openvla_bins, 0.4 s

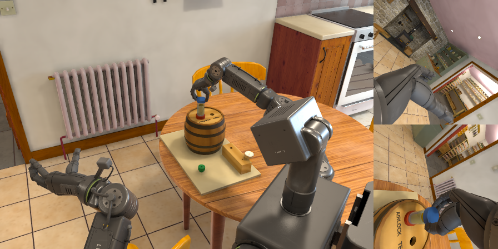R 62 -114 1460, 12 69 72, -90 -23 36, 35, tips 13 15 105, 20 62 105, 6 62 105, -9 36 47, -18 35 43. L -303 77 772, -43 -57 70, 90 -25 35, 81, tips 13 10 103, 18 -89 104, 3 -89 105, -11 -90 102, -24 -88 86. Base. Camera 949, 0 -85 -53

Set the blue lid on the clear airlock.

129 130 129 128 128 128 62 128 128 128 128 128 128 128 128 128 128 128 128 128 128 128 128 128 128 128 128 128 255 128 128 128 128 128 128 128 128 128 128 128 128 128 128 128 128 128 128
